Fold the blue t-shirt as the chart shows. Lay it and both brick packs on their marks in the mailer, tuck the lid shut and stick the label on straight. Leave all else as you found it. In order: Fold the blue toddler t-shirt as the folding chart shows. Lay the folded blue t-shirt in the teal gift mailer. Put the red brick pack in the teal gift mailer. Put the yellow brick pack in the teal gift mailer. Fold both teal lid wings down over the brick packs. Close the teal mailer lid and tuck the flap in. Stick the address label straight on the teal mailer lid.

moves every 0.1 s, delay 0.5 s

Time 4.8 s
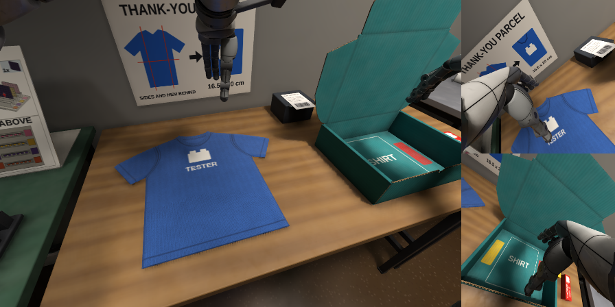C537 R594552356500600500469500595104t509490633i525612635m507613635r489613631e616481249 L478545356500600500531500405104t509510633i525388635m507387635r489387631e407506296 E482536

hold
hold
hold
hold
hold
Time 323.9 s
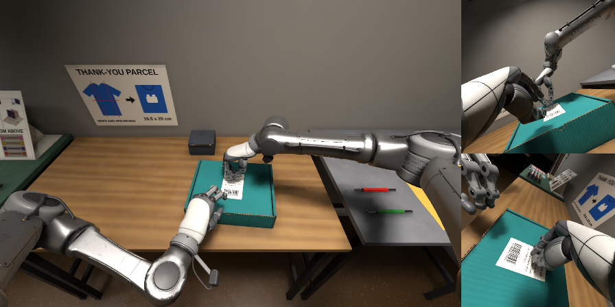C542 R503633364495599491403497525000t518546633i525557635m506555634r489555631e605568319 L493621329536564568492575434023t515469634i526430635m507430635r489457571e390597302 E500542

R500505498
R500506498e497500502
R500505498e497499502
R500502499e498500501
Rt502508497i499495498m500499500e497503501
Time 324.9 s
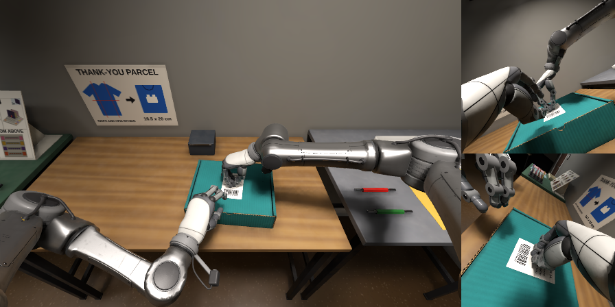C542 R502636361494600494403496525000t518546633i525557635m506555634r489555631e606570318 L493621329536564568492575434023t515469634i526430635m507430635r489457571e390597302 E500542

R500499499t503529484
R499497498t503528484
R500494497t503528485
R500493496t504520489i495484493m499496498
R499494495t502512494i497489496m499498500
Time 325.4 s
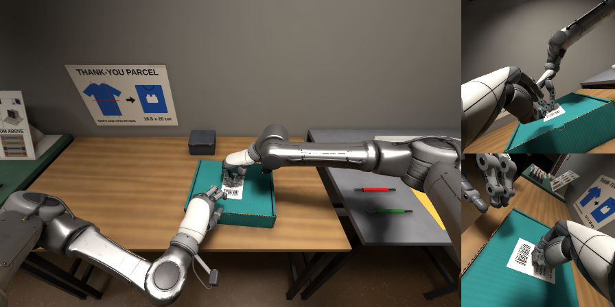C542 R502636361494600494403496525000t519551633i525558636m507553633r489555631e606570318 L493621329536564568492575434023t515469634i526430635m507430635r489457571e390597303 E500542

R499495493t501503498i498494498m499501501
R499496491t499497500i499498499m500502501
R499498490m500502501
R498499489t500499500i500498500
R498500489i500498500
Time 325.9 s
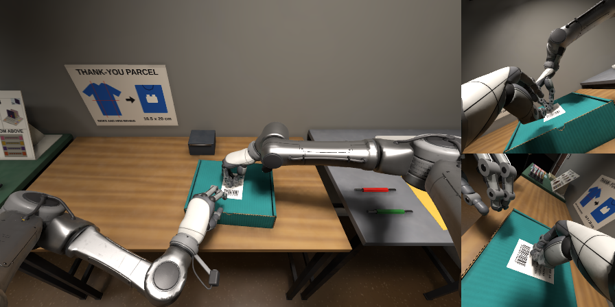C542 R502634360495600494403497525000t519551632i526558636m506553633r489555631e606569318 L493621329536564568492575434023t515469634i526430635m507430635r489457571e390597302 E500542

R499501490
R499501491
R500500493
R500502495
R500504496
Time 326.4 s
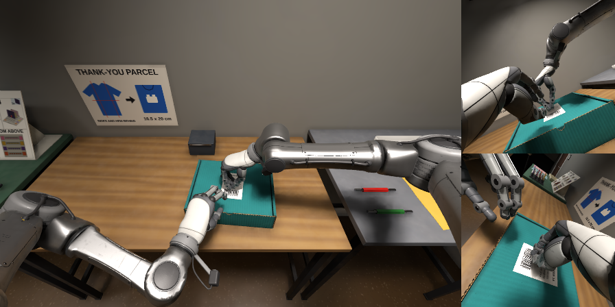C542 R501633355495600494403497525000t518547633i526558636m506554635r489555631e608569317 L493621329536564568492575434023t515469634i526430635m507430635r489457571e390597302 E500542

R499505497i499498499
R499506498t500501500
R500505499
R501503499
R501503498t500502499
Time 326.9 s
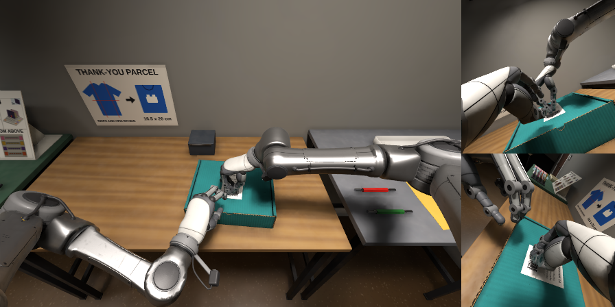C542 R501635352495600494403497525000t518547633i526557636m506554635r489555631e608571316 L493621329536564568492575434023t515469634i526430635m507430635r489457571e390597302 E500542

hold
hold
R501502499m500501501
R501500499
R501497499
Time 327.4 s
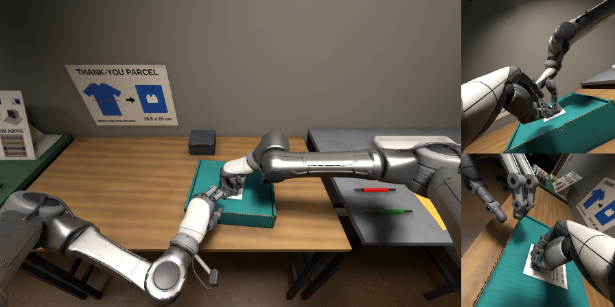C542 R501636352495600495403496525000t518546633i525557636m506554634r489555631e608573316 L493621329536564568492575434023t515469634i526430635m507430635r489457571e390597303 E500542

R501494499
R500493498i500497499
R500494498
R500496499
R500497499t500502500i499498499
R500497500500499500500t500500501i499499499m501501500r500502500
Rt499497501i500501500m501503500r500504500
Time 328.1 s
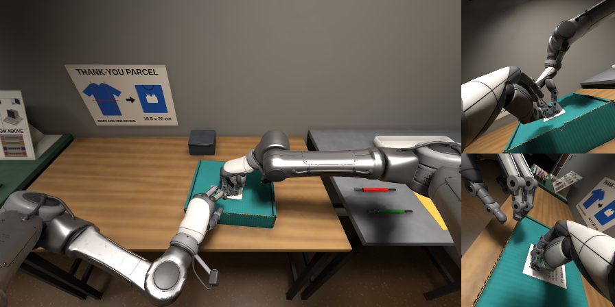C542 R501635351495600494403497525000t518546633i525557636m506555635r489555631e608571316 L493621329536564568492575434023t515469634i526430635m507430635r489457571e390597302 E500542

R500498499500499500500t499491500i501506500m500508500r500508500
R500498498500498500500t499495500i500502500m500503500r500503500
R500498499t499495501i499504500m500505501r500504500
R500498499501498499500r500502500
R500498499501498499500t499495500i499506500m500506500r500506500
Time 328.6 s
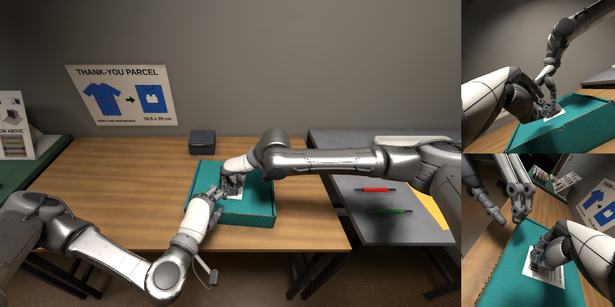C542 R501633351495600494403497524000t518546634i526557636m506555635r489556631e608570316 L493621329536564568492575434023t515469634i526430635m507430635r489457571e390597302 E500542

R499499499500498500500t500499500i500501500m500501500r500501500
R500499499500497500500t499497500i500503500m500503500r500504500
R500499499500497499500i500501500m500501500r500501500
R500499499500498499500t499495500i500505500m500505500r500505500
R499499499501498500500t500499500i500501500m500501500r500501500
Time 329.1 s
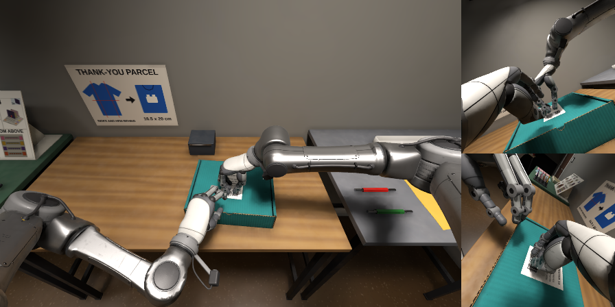C542 R501633351496600495402497521008t517539635i525562636m507563636r489563631e608569317 L493621329536564568492575434023t515469634i526430635m507430635r489457571e390597302 E500542

R500499499501498500500t500497500i500503500m500503500r500503500
Rt499495500i500505500m500505500r500505500
R500499499500499500500t499491500i500509500m500509500r500509500
Ri500508500m500508500
hold
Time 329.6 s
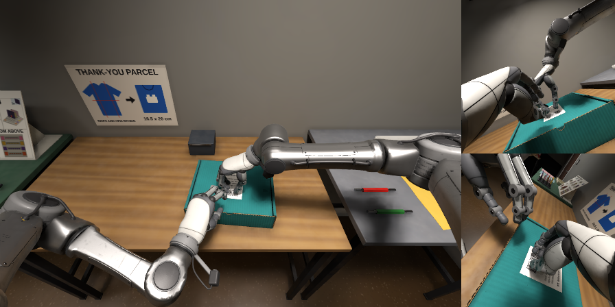C542 R501633351497600495401498517017t516534634i525567636m507567635r489568631e607568318 L493621329536564568492575434023t515469634i526430635m507430635r489457571e390597302 E500542

hold
R500504498
R500508498501500500500
R500508498
R500506498
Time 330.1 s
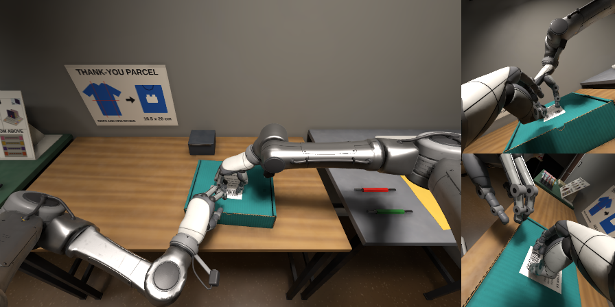C542 R501633351497600495401498515035t514526634i525576636m507576635r489577631e607568318 L493621329536564568492575434023t515469634i526430635m507430635r489457571e390597302 E500542

R501505499
R501504499
Rt500499500
hold
hold
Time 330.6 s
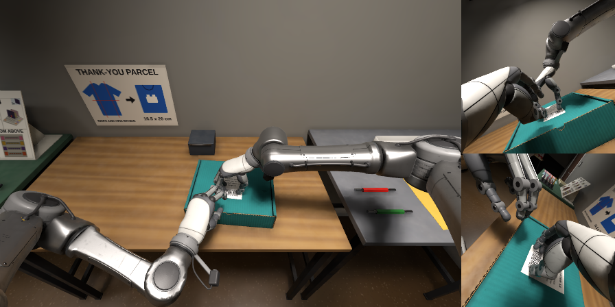C542 R501636351497600496401498514036t514525634i525577636m507577635r489577631e607570318 L493621329536564568492575434023t515469634i526430635m507430635r489457571e390597302 E500542

hold
R501500500
R501496501
R501492505t500499500
R501491509
R502494513
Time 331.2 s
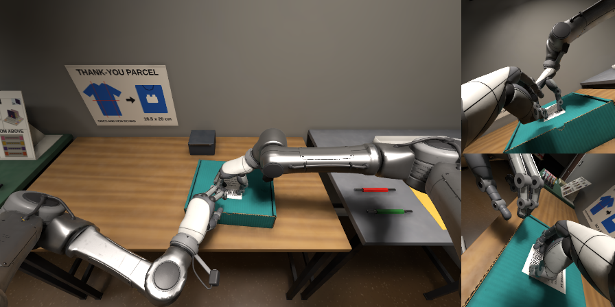C542 R501636352498600496401498515036t514525634i525577636m507577635r489577631e606570318 L493622329536564568492575434023t515469634i526430635m507430635r489457571e390597303 E500542

R503498516e495494504
R502501514
R501504510
R501505504
R500505500
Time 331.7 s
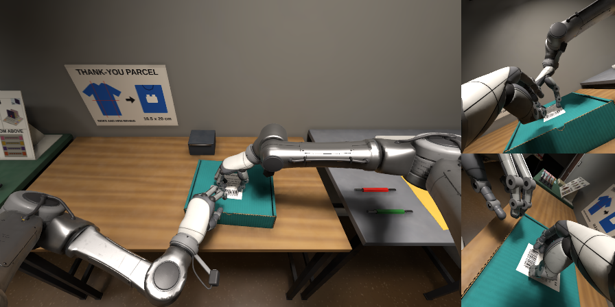C542 R501634356497600496401498515037t514524634i525577636m507577635r489577631e606568319 L493621329536564568492575434023t515469634i526430635m507430635r489457571e390597302 E500542

R500504499
R500503498t500501500
R500504498
hold
hold
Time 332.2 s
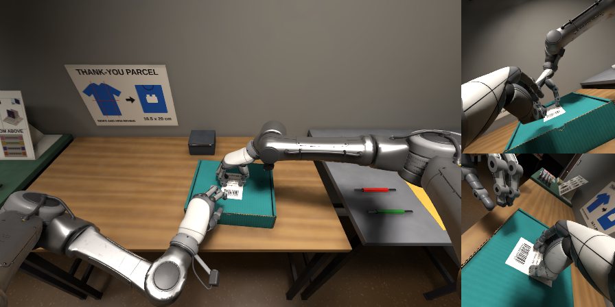C542 R502636360497600496401498514037t514524634i525577636m507577635r489577631e604568319 L493622329536564568492575434023t515469634i526430635m507430635r489457571e390597302 E500542

R500503499
R501499499
R501495500t500502500
R501492505t500501500
R501492509
R501495513t500499500
R502498516
R502501514
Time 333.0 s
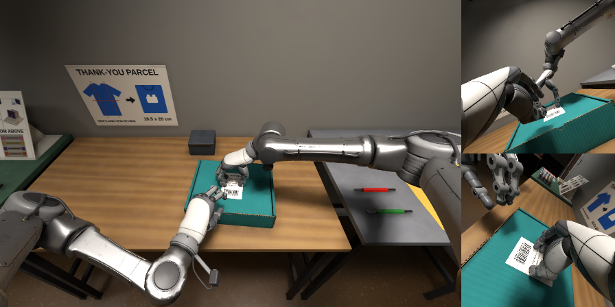C542 R502636361498600496401498515037t514524634i525577636m507577635r489577631e604568320 L493622329536564568492575434023t515469634i526430635m507430635r489457571e390597302 E500542

R502503509
R501504504
R500505501
R500504499
R500503499
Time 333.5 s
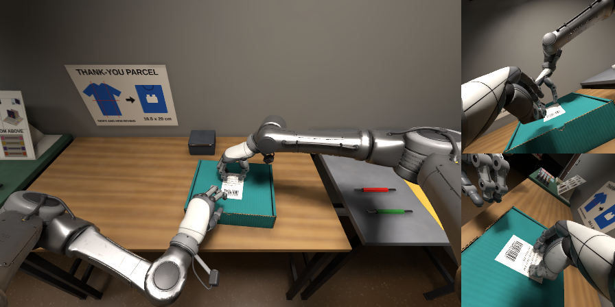C542 R503634368497600496401498514037t514524634i525577636m507577635r489577631e601567321 L493621329536564568492575434023t515469634i526430635m507430635r489457571e390597302 E500542

hold
Rt500501500
hold
hold
hold
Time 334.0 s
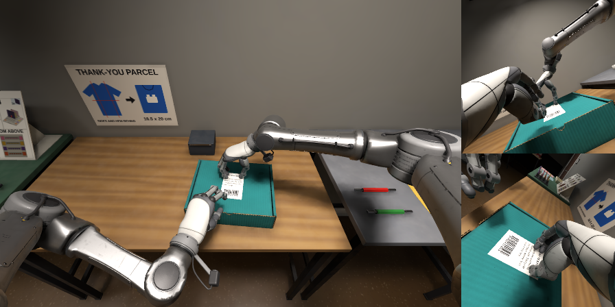C542 R503636370497600496401498514037t514524634i525577636m507577635r489577631e600568322 L493621329536564568492575434023t515469634i526430635m507430635r489457571e390597302 E500542

R501499498 L499498499t500501500i500499500m500499500
R501494498 L496496500t500502500i500498500m500498500
R502487498 L493494500i500498500
R502480498r500501500e504487501 L490493500e490487500
R504478497t500499500 L487492500t499504500i500497500m500497500
R506478497500501500500t500498500i500502500m500502500r500502500 L484491501t500502500i500499500m500499500
R508479497500502501500t500497500r500502500 L481491503499500501500t499504500i500496500m500496500
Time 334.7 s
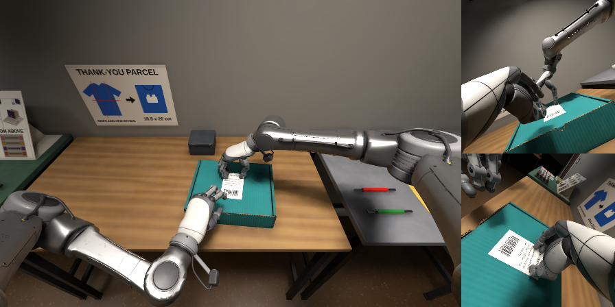C542 R503635369497600496401498515036t514525634i525577636m507577635r489577631e600568321 L492621329536564568492575434025t515470634i526429635m507429635r489457571e389596302 E500542

R511481496500502501500t500499500 L479491504t500501500i500499500m500499500e477476493
R514482495500503501500t499496500i500504500m500504500r500504500 L477491504499500501500t499504500i500496500m500496500e477473491
R516482495500504501500t500499500i500501500m500501500r500501500 L476492505499500501500t500501500i500499500m500499500e477472489
R518483495500504501500t499496500i500504500m500504500r500504500 L475492505499500502500t499504500i500496500m500496500
R519485494500504501500t500499500i500501500m500501500r500501500 L474491506499500502500t500501500i500499500m500499500
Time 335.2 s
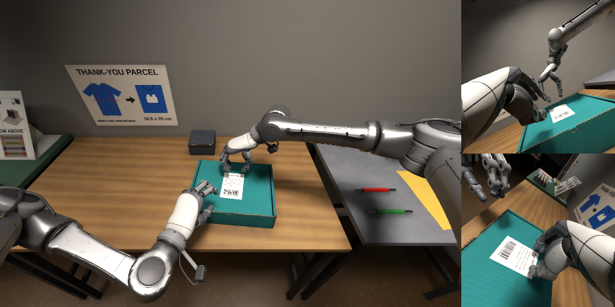C542 R506624369497600496401497516040t514523634i525579636m507579635r489579631e605561320 L484617330536564567492574434031t515473634i526426635m507426635r489457571e381589300 E500542

R520486494500505501500t499496500i500504500m500504500r500504500 L474491506499500502500t499504500i500496500m500496500
R521486494501505501500t500499500i500501500m500501500r500501500 L475492505499500502500t500501500i500499500m500499500e479470482
R521486493501505501500t499496500i500504500m500504500r500504500 L475493505t499504500i500496500m500496500e483470483
R521487493500505501500t500499500i500501500m500501500r500501500 L476493505499499501500t500501500i500499500m500499500
R521488494500505501500t499496500i500504500m500504500r500504500 L476493505499499502500t499504500i500496500m500496500
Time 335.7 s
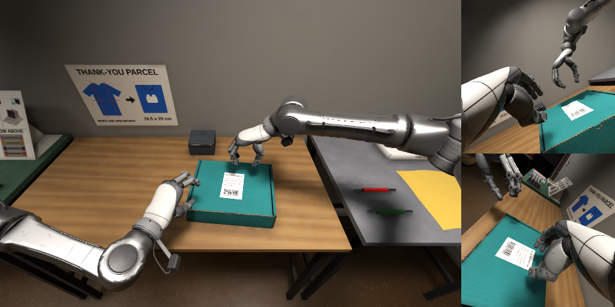C542 R515615367494600497403495523047t513519634i525583636m507583635r489583631e614556315 L471613334534567566490573432039t514477634i526421635m507421636r489457571e368574292 E500542

R520488494501505502500t500499500i500501500m500501500r500501500 L476493505499499502500t500501500i500499500m500499500
R521488494501504502500t499496500i500504500m500504500r500504500 L477493504t499504500i500496500m500496500
R522488493501504501500t500499500i500501500m500501500r500501500 L477493503499500502500t500501500i500499500m500499500
R522489493501505501500t499496500i500504500m500504500r500504500e517489481 L477494504t499504500i500496500m500496500
R523489493501505502500t500499500i500501500m500501500r500501500e515488481 L477494504500499501500t500501500i500499500m500499500
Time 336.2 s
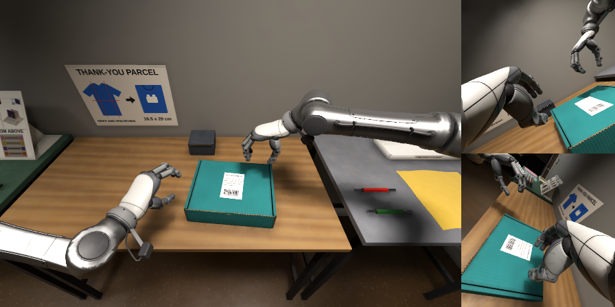C542 R526608364492600499406493532054t513516634i525586636m507586636r489587631e625551306 L457609337532569565488571431046t513480634i526418635m507418636r489457571e357559281 E500542

R524490492501505502500t499495500i500504500m500504500r500504500 L477494504500499502500t499504500i500496500m499496500e493481481
R524490492501505502500t500498500i500501500m500501500r500501500 L477494504499499502500t500501500i500499500m499500500e495480482
R524490493502506502500t499495500i500504500m500504500r500504500 L477494504t499504500i500496500m500496500
R525492492502506502500t500498500i500502500m500502500r500502500 L477495503499499501500t500501500i500499500m500499500
R526491492502506502500t499496500i500505500m500505500r500505500 L477495503499499502500t499504500i500496500m500496500
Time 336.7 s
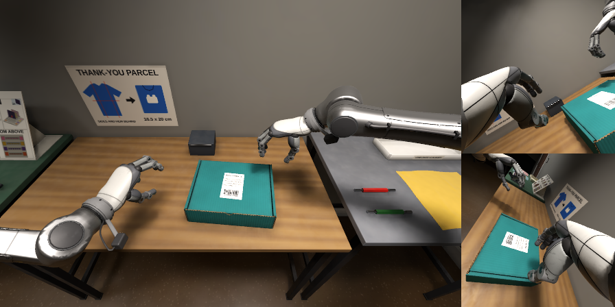C542 R538602361489599503409488541062t512512634i525590636m507590635r489591631e635545296 L443606340529571564487570429054t513484634i526414635m507413636r489457571e351547269 E500542

R526492491502505502500t500498500i500502500m500502500r500502500 L478495503t500501500i500499500m500499500
R523493492501505502500t499495500i500504500m500504500r500505500 L480495504500499502500t499504500i500496500m500496500
R521494494501505502500t500498500i500502500m500502500r500502500 L483496503t500502500i500499500m500499500
R516496495501504501500t499495500i500505500m500505500r500505500 L487498502t499505500i500496500m500496500
R511498496501502501500t499493500i500507500m500507500r500507500 L491498501500500501500t499507500i500493500m500493500
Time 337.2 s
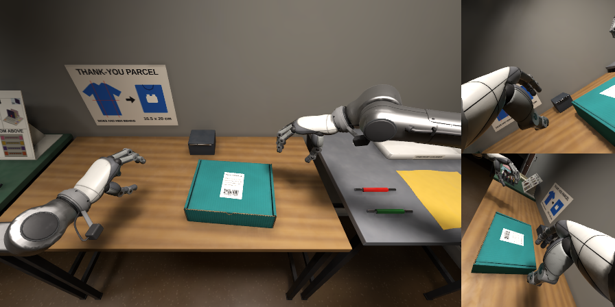C542 R551597357485599508415483550071t512508634i525594636m507594635r488595631e644540282 L430603342526573563486568428061t512488634i526410635m507410636r489457571e349538258 E500542

R505498497t498490500i500510500m500510500r500510500 L495498500t499509500i500490500m500490500
Rt498490499i499509500m499511500r500510500 Lt498510500i500489500m500489500
Rt499493499i499506500m499508500r500508500 Lt498511499i500492500m500489499
Ri500504499 Lt498510499i500491500m500490500
Li500493500m500493500
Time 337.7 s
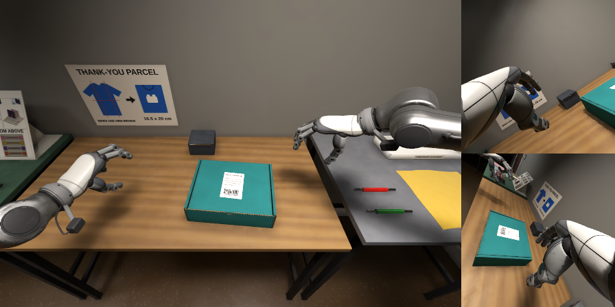C542 R561594355483598512419479556084t510501634i525601636m507601636r488602631e648536271 L422602344524573563484567428072t511494634i526405636m507405636r489457571e348534252 E500542

hold
Lt500501500
hold
hold
hold
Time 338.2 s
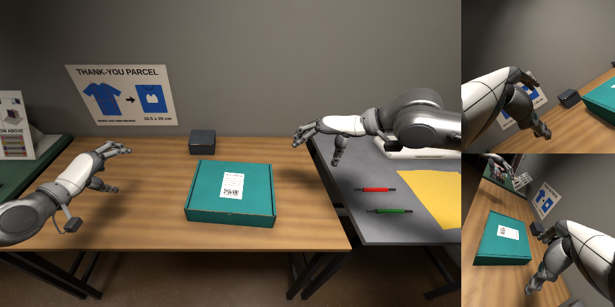C542 R561594355483598512420479556104t509490633i525610636m506612636r488613632e648536270 L421602344524574563484567428104t509509633i526388635m507388636r489457571e348533251 E500542

hold
hold
hold
hold
hold
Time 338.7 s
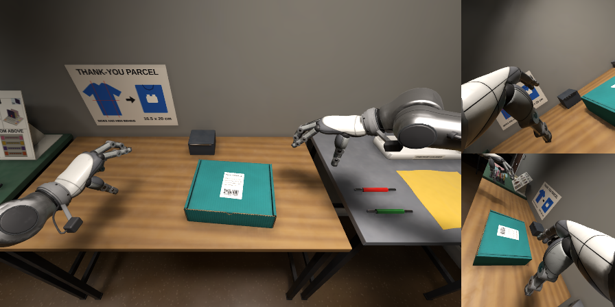C542 R561594355483598512420479556104t509490633i525611635m506612636r488613632e648536270 L421602344524574563484567428104t509510633i526388635m507387636r489457571e348533251 E500542

hold
hold
hold
hold
hold
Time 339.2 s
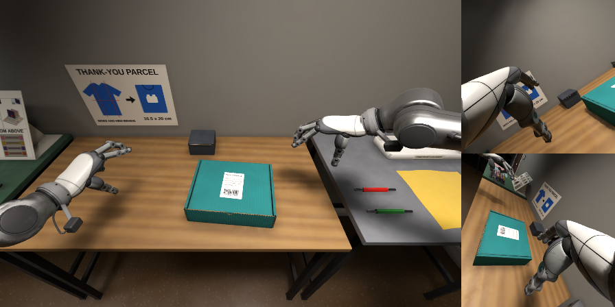C542 R561594355483598512420479556104t509490633i525611635m506612636r488613632e648536270 L422602344524574563484567428104t509510633i526388635m507387636r489457571e348533251 E500542

done
